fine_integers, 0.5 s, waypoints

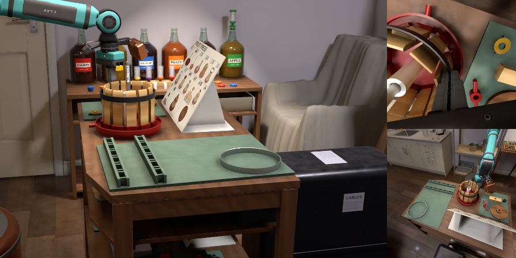R 645 -98 148, 2 -4 -100, -35 94 -4, 2. Camera 155 -1996 594, 37 88 -30, 92 -39 1
64481,-9824,14753,-5501,30802,-666,163

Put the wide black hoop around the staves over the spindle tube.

64490,-9920,14681,-5500,30803,-622,1663
